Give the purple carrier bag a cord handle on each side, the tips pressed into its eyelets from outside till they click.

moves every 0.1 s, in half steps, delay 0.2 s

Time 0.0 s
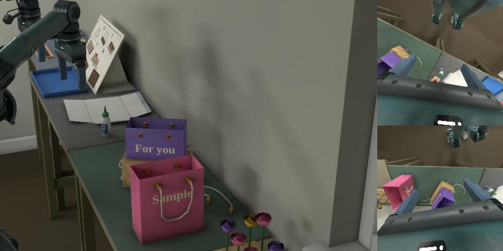C524 R412665686500600500440499580110e376632624 L369661747499600500441500581110e318620800

hold
B500499499
B501497498
B501494496
B502491493
B502487491
B503484489
B503482487
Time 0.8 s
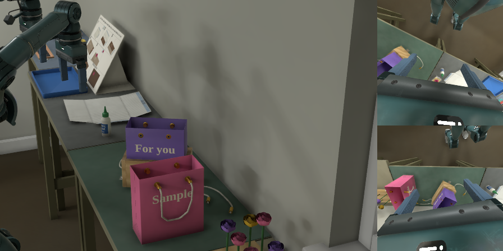C524 R414664681500600500442499581110e377632620 L373661743500600500442500582110e323620797

B503479485
B504477483
B505474481
B505472480
B505469478
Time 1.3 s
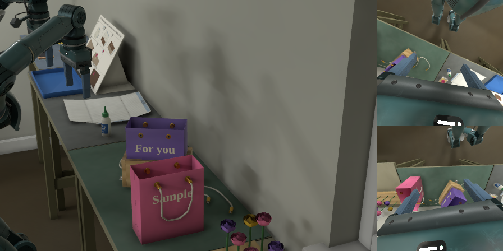C524 R420664668500600500446499584110e380632607 L382661732499600500447500585110e336620787

B505468477
B505466475
B506464474
B506463473
B506462473
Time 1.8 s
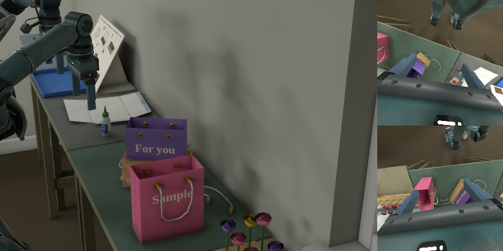C524 R428665646500600500454499589110e383632588 L395661713499600500454500589110e355620771

B506461472
B506461472
B506461471
B506461471
B506461472
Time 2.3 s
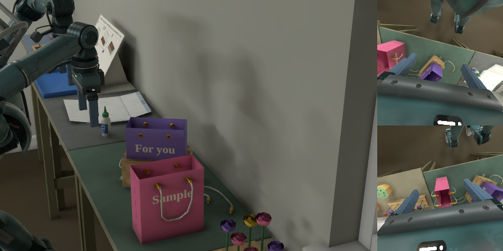C524 R435665618500600501463499593110e383632565 L409661688499600500464500593110e376620750

B507461472
B507461472
B506463473
B505464474
B505465475
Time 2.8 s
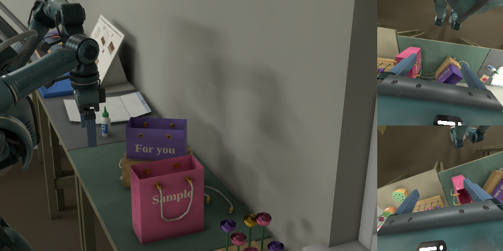C524 R438665589500600501474499596110e382632542 L421661661499600500474500597110e394620727

B506466476
B506468477
B505471479
B504473481
B504475482
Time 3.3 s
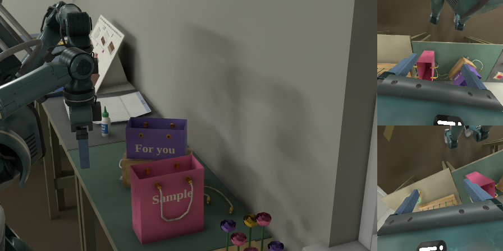C524 R439665564500600501483499598110e379632523 L428661637499600500483500599110e407620706

B504478483
B504480485
B503483488
B502486490
B502489492
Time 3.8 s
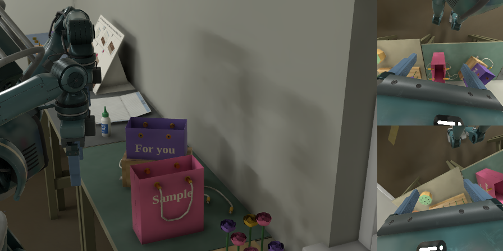C524 R438665547500600501489499599110e375632511 L432661621499600500489500599110e415620692

B502492494
B501495497
hold
hold
hold
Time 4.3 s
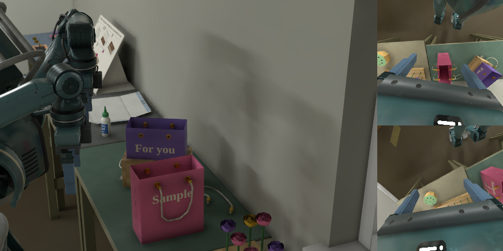C524 R438665541500600501491499600110e374632507 L433661615499600500492500600110e417620687

hold
hold
hold
hold
L500500500500472500494
L500500500500442500489
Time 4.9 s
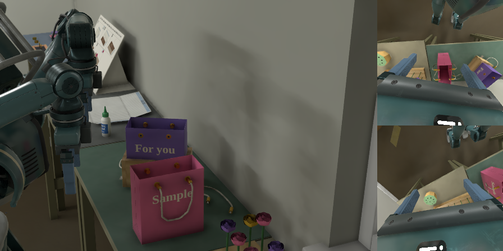C524 R438665541500600501491499600110e374632507 L433661615499600500492500600110e417620687

L500500500500418500500e467476497
L500500500500400500493
L500500500500392500500e455470490
L500500500500390500494
L500498500500390500500
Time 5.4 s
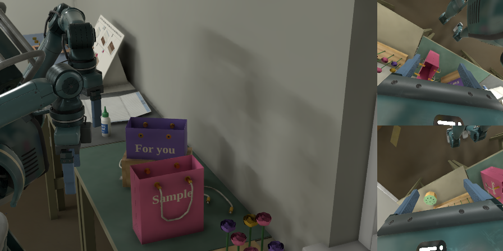C524 R438665541500600501491499600110e374632507 L433661615499600500424499565094e409614685

L500500500500392500495e478490494
L500500500500392500500e496498500
L500500500500392500494e503502502
L500500500500390500500e502500501
L500500500500390500495e500500500
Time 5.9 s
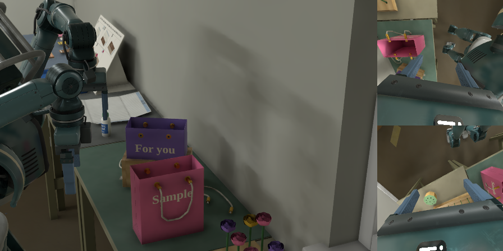C524 R438665541500600501491499600110e374632507 L433661615499600500405499469077e404611684

L500500500500390500500e502500501
L500500500500390500494e500500500
L502500501500390500500e498500499
L500500500500392500495e498500499
L500500500500408500500e504502500
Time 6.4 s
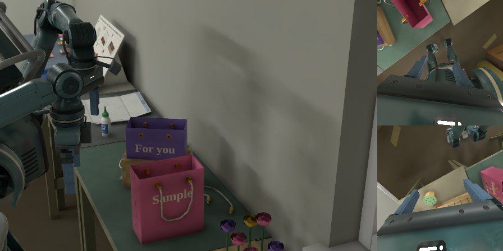C524 R438665541500600501491499600110e374632507 L433661615499600500478500403066e404611684

L500500500500428500500e504502500
L500500500500460500500
hold
hold
hold
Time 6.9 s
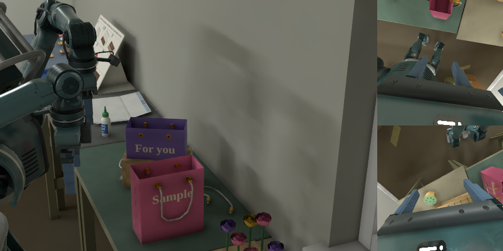C524 R438665541500600501491499600110e374632507 L433661615499600500531500405061e404611684

L502506513500496500500
L503512530501490498497
L507522555501480498500e507508555
L508530577500470500500e506514576
L510536592499464502500e490512583
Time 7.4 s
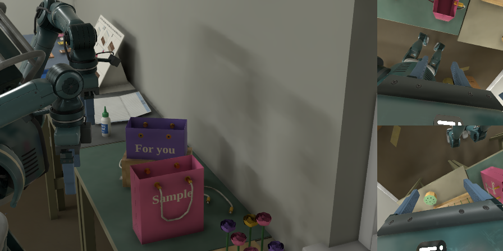C524 R438665541500600501491499600110e374632507 L433664621500600500538500408058e404612690

L511538599500462500495e485516584
L509538598500462500500e487524585
L509538598500462500500e494536589
L511538599502462501500e487538585
L510538601502462501496e480542581
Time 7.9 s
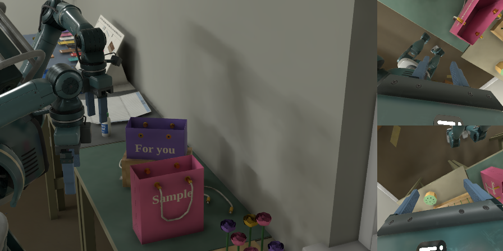C524 R438665541500600501491499600110e374632507 L436674647500600499568499426053e401618714

L508534600500462500500e483554583
L508534600500462500497e481560582
L507534602502462501500e472560574
L504532603502462501500e470568570
L504532603502462501500e466572566
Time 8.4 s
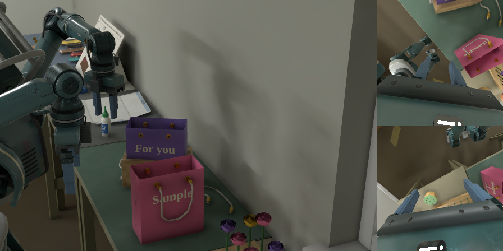C524 R438665541500600501491499600110e374632507 L438684675500600499589500455046e394633736

L506532604503462499496e459566557
L506528604503462499500
L504526603500462500500e459574545
L505528605500462500500
L506530604502462501496
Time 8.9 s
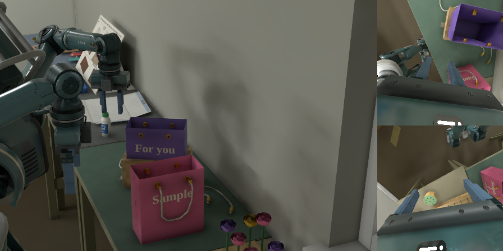C524 R438665541500600501491499600110e374632507 L439693705500600499600500493042e383652752

L506532599503462499500
L510536597503462499500
L514542594502462501500
L517548589502462501497
L520554584501462498500
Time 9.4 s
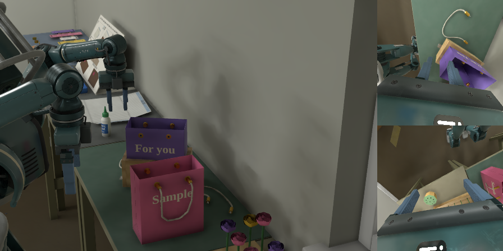C524 R438665541500600501491499600110e374632507 L440702729500600499597500526038e374669757

L522560581501462498500
L526566574503462499500
L529572568503462499500
L534578564501462498500
L537582559500462500500e523504500
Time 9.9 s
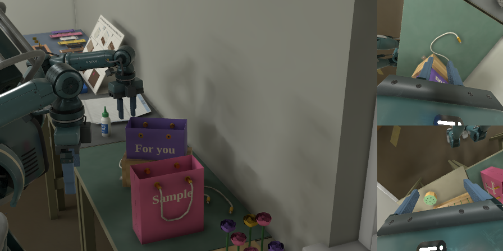C524 R438665541500600501491499600110e374632507 L446719750500600500581500559035e372675758

L538586557501464498500e536506498
L537588552501464498500e540504496
L531586542501464498500
L524580530501468498500
L516562516501476498500
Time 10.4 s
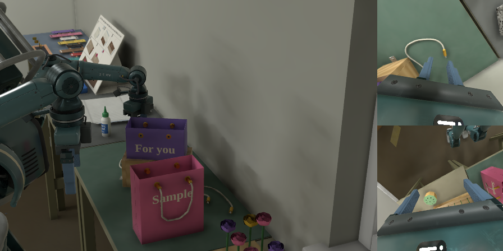C524 R438665541500600501491499600110e374632507 L454743765499600500556501583035e381676757

L507540504501484498500
L503520499
hold
hold
hold
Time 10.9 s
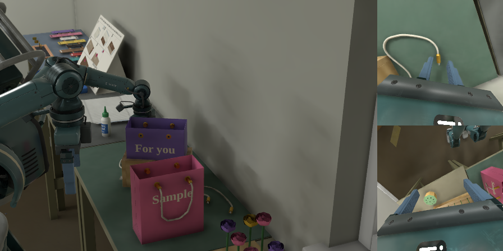C524 R438665541500600501491499600110e374632507 L456753767500600500544500590035e385677757

hold
L497508498500500500496
L496516495500500500493
L496524495
L498528496
L497526498
L498518499
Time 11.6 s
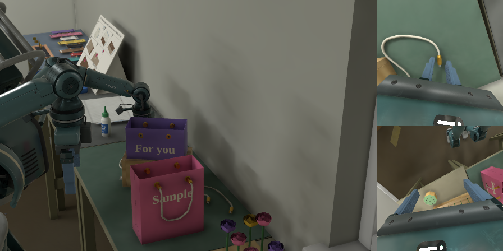C524 R438665541500600501491499600110e374632507 L456757766500600500545500590028e385678757

L500510500
hold
hold
L500500500500500500473
hold
hold
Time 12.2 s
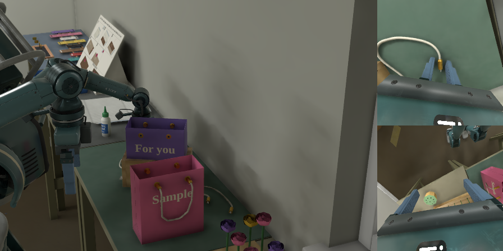C524 R438665541500600501491499600110e374632507 L455760766500600500545500590028e386678757

hold
hold
hold
hold
hold
L500486500500504500500
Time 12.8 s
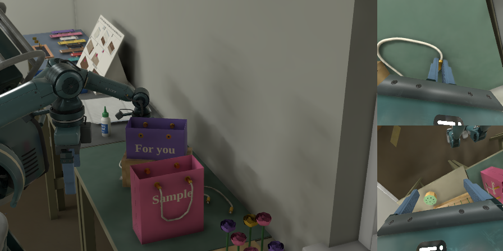C524 R438665541500600501491499600110e374632507 L455760766500600500545500590010e386678757

L501468503500508500500
L502442508500516500500
L503418514500524500500
L506402522500530500500
L508398526499532502500
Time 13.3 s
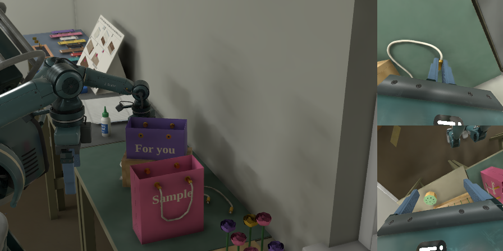C524 R438665541500600501491499600110e374632507 L456748768500600500555500584010e383677757

L513396524499532502500
L522394522502532501500
L527396521502532501500
L531396518502534501500
L537398513500534500500e550452474
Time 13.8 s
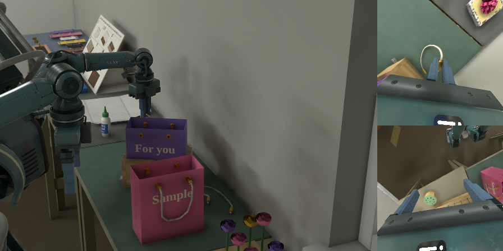C524 R438665541500600501491499600110e374632507 L460720774500600500577500563010e387671756

L538404506500534500500
L541422490502536501500
L542446472502538501500
L544486445500536500500
L542524422500534500500
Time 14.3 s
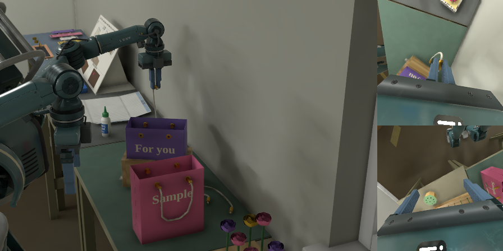C524 R438665541500600501491499600110e374632507 L472696772500600500595500531010e402660748

L539546411500534500500
L535552409498532499500
L534552411498532499500
L532552412498530499500
L524542421500524500500
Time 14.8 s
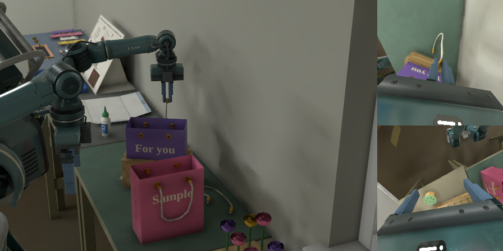C524 R438665541500600501491499600110e374632507 L481707751500600500600500503010e407663746

L515530432500518500500e515500490
L506516450e509494493
L500506465498504499500
L498500480
hold
